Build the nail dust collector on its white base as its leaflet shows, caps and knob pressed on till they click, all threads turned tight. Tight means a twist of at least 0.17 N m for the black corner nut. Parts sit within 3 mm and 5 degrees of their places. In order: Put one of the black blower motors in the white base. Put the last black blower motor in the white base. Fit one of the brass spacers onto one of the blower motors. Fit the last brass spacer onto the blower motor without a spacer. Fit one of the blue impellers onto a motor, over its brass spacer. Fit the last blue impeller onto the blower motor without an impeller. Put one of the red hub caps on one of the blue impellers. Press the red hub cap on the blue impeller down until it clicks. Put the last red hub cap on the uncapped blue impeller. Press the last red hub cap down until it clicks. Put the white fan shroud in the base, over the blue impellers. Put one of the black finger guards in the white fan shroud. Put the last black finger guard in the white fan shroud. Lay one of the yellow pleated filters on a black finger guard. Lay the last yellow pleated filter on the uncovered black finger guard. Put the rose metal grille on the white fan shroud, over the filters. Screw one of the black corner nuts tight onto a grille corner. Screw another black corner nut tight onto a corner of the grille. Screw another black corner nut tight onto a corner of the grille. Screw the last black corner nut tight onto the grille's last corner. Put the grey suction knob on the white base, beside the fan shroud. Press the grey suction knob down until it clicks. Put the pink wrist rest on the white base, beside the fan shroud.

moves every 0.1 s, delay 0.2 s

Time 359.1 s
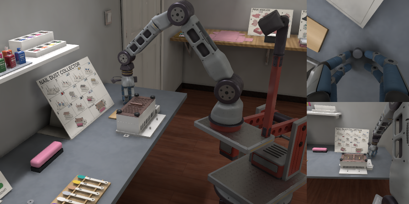C524 R461678671500600500473500596033t518476646i518524646m482524646r482476646e529555643

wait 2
Rt500503500i500498500m500498500r500503500
Rt500504500i500496500m500496500r500505500
Rt500504500
Rt500504500i500496500m500496500r500505500
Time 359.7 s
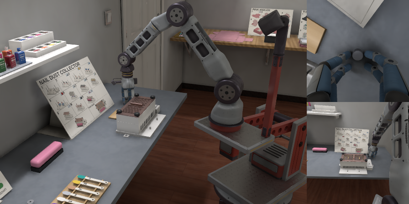C524 R461680671500600500473500596031t518477646i518524646m482523646r482476646e528556643

Rt500504500i500496500m500496500r500505500
Rt500499500i500501500m500496500
Rt500502499i500497499m500498499r500502499
Rt500505498i500492497m500494498r500506497
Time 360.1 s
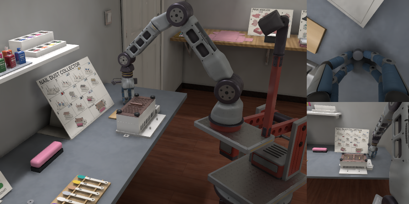C524 R461680671500600500473500596023t518481646i518520646m482518646r482482646e528556643

Rt500507498i500490497m500493497r500507497
Rt500507498r500506498
Ri500491498
hold
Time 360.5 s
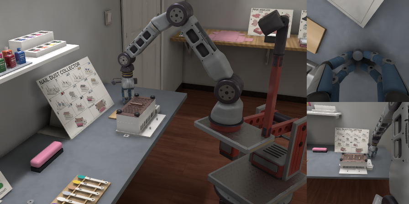C524 R461680671500600500473500596022t518482646i518519646m482513644r482488644e528556643

Rm500499500r500501500
hold
hold
R501493500500499500500
R504486498500497500500
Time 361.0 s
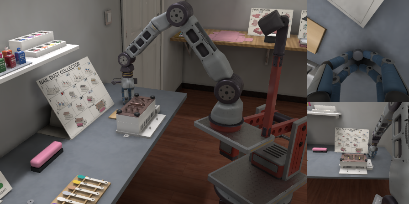C524 R461680671500600500473500596021t518482646i518519646m482509643r482492643e528556643

R512479493500490500500
R522478487500482500500
R534477481500473500500
R542479476500466500500
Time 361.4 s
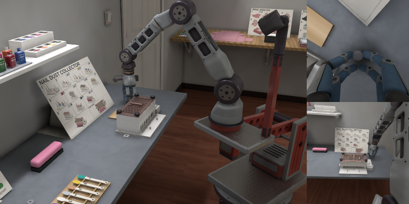C524 R464674669500600500465500594021t518482646i518519646m482509643r482492643e531553642

R547481473499462500500
R547484473499462499500
R543489476500465499500
R536493480500470499500
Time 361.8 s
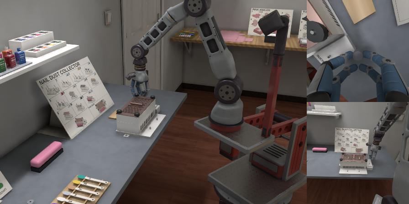C524 R481666659499600500426499568021t518482646i518519646m482509643r482492643e547543634

R526500486500479500500
R515505491499488500500
R507505496
R502502499500499499500
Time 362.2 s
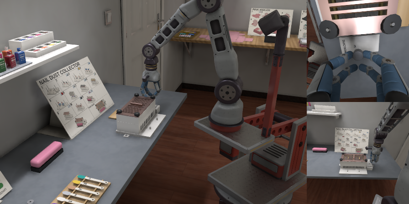C524 R494664652499600500407499536021t518482646i518519646m482509643r482492643e560538629

hold
hold
hold
R499501499
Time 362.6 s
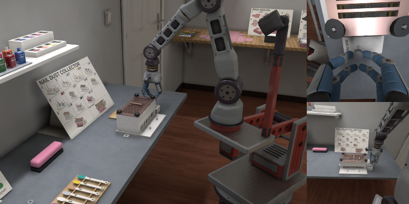C524 R495665651500600500406500534021t518482646i518519646m482509643r482492643e560538628

R498502497500500499500
R498503495500500498500
R498503495500500498500
R498503495500500498500
R497503496500500498500
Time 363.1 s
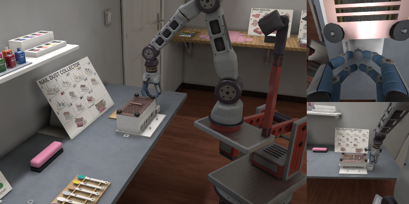C524 R494666650502600500406501534021t518482646i518519646m482509643r482492643e559538628

R498503496
R499503498
R500503500
R500503501
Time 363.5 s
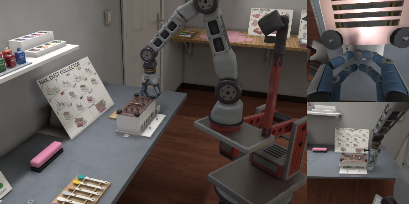C524 R494667648504600500406503534021t518482646i518519646m482509643r482492643e556539628

R500503500
R500503500
R500504500
R500505500
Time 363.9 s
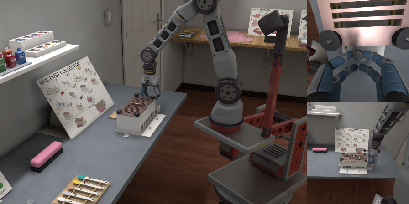C524 R494668648503600500406503534021t518482646i518519646m482509643r482492643e556539629

R500500500
hold
hold
hold
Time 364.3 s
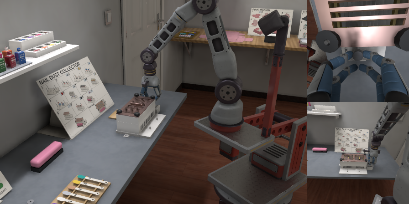C524 R494669649504600500406503534021t518482646i518519646m482509643r482492643e555539629

hold
hold
R500496500
R500493500
R501492502500499501500
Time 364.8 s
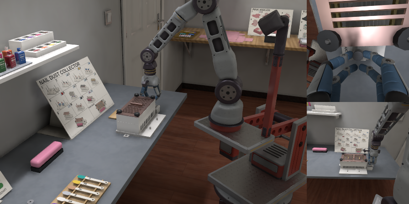C524 R494668649503600500406503534021t518482646i518519646m482509643r482492643e555539629

R502493505
R503494507499499502500
R502495507499500503500
R502498505500500502500
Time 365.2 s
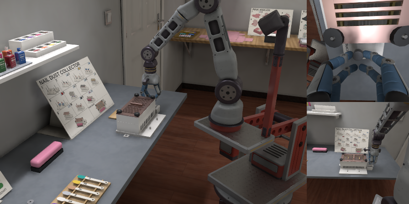C524 R494666649503600500406503533021t518482646i518519646m482509643r482492643e558539628

R501499502
hold
hold
R500501499
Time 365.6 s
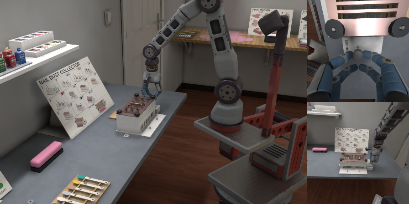C524 R495665651500600500406500533021t518482646i518519646m482509643r482492643e560538629

R499502497
R499504496500500499500
R498504495501500498500
R498504495
R498504495501500499500
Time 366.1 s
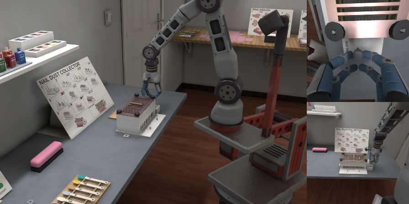C524 R494665650501600500406501533021t518482646i518519646m482509643r482492643e559538628

R499503497500500499500
R500503498
R500502499
R500503500
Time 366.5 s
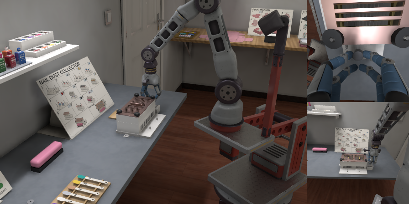C524 R494667649503600501406502533021t518482646i518519646m482509643r482492643e557539628

R500503500
R500504500
R500504500
R500504500
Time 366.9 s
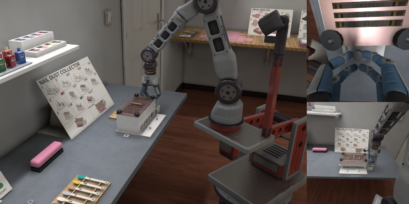C524 R494668649503600501406503533021t518482646i518519646m482509643r482492643e556539628

R500505500
R500505500
R500504500
hold
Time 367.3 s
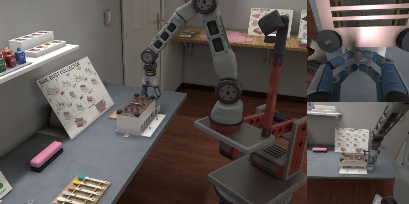C524 R494670648503600501406503533021t518482646i518519646m482509643r482492643e555539629

hold
hold
Rt500503499i500495499
Rt500501500i500499500
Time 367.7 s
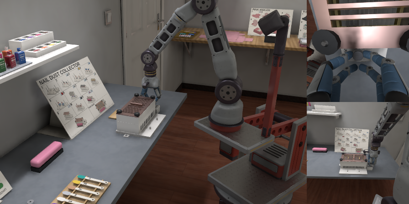C524 R494671648503600501406503533021t518482646i518519646m482509643r482492643e554540629

Rt500499500i500501500m500501500r500499500
hold
Rt500499500i500501500m500502500r500498500
Rt500499500i500501500m500502500r500498500
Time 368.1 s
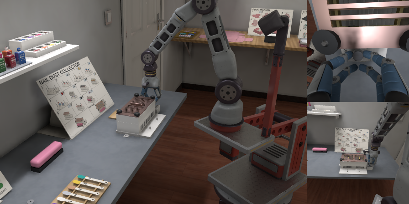C524 R494671648503600501406503533024t518481646i518520647m482510643r482491643e554540629

Rt500495500i500505500m500506501r500494501
Rt500494500i500506500m500511502r500488502
Rt500496500i500504500m500511502r500488502
Ri500501500m500509502r500490502
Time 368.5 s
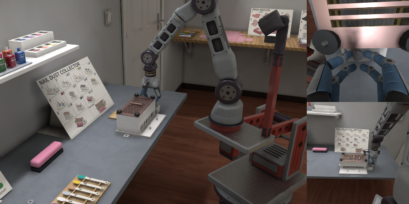C524 R494671648503600501406503533030t518477646i518523647m482514644r482487644e554540629

hold
Rm500503501
hold
hold
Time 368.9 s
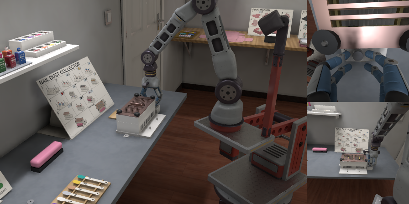C524 R494671648503600501406503533035t518475646i518525647m482524646r482476646e554540629

R500493501t500503500i500496500m500497500r500503500
R500486501t500505500i500495500m500496500r500504500
R500484501i500495500m500496500r500504500
R500489500t500505500i500495500m500496500r500504500
Rt500505500i500495500m500496500r500504500
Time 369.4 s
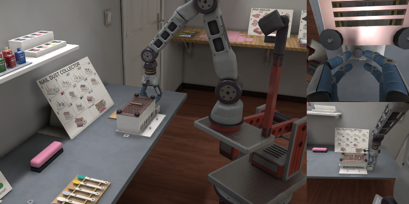C524 R494667649503600501406502533028t518478646i518522647m482522646r482478646e556539628

R500499500t500505500i500495500m500496500r500504500
Rt500505500i500495500m500496500r500504500
R500501500t500505500i500495500m500496500r500504500
Rt500505500i500495500m500496500r500504500
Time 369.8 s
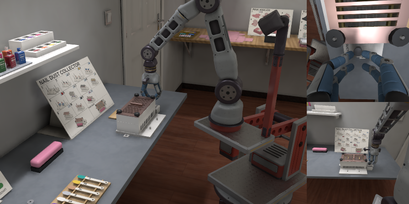C524 R494665649503600501406503533016t518484646i518516647m482517646r482483646e558538628

R500501500t500505500i500495500m500496500r500504500
R500501500t500505500i500495500m500496500r500504500
Rt500505500i500495500m500496500r500504500
R500502500t500504500i500494500m500496500r500504500
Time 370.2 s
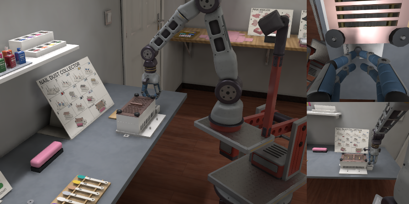C524 R494665649503600501406503533004t518491646i518510647m482513646r482487646e558538628

R500503500m500496500r500504500
R500505500m500496500r500504500
R501506500i500497499m500496500r500504500
R501508500t500505498i500494497m500497498r500503498
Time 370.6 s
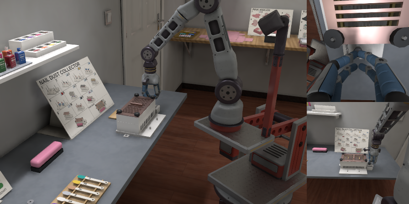C524 R494666649503600501406502533000t518494647i518507647m482508646r482492646e557539628

R501510500t500515493i500480490m500483491r500517491
R501511500t500524486i500466479m500470480r500530480
R501512500t500529481i500460471m500464474r500536474
hold
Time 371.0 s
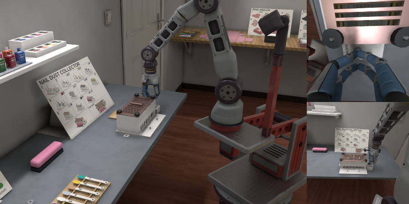C524 R494667649502600500406502533000t518494646i518505646m482505645r482495645e557539628

hold
R500506500i500462472
R500500500
R500496500
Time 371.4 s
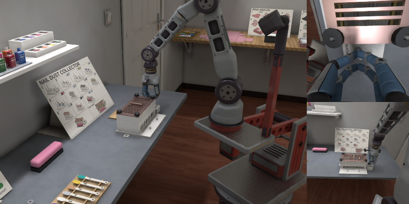C524 R494667649502600499406502533000t518495646i518504646m482505645r482495645e557539629

R500493500
R500494500
hold
hold
